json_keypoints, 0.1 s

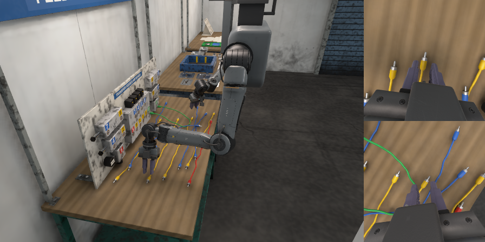R 311 -264 115, 30 -36 -88, -76 -65 0, 26. L 420 386 57, 0 37 -93, 100 1 0, 26. Base. Camera 37 1250 871, 20 -85 -49, -97 -22 -2
{"right": {"points": [275.2, -220.6, 220.8, 328.7, -248.9, 114.7, 293.4, -278.7, 114.9]}, "left": {"points": [420.7, 341.1, 168.6, 443.1, 386.3, 57.3, 397.2, 385.7, 57.3]}, "base": [0.0, 0.0, 0.000]}

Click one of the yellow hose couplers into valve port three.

{"right": {"points": [275.2, -220.6, 220.9, 328.6, -248.9, 114.7, 293.4, -278.7, 114.9]}, "left": {"points": [421.1, 340.1, 151.0, 442.5, 384.9, 39.7, 399.6, 384.9, 39.7]}}
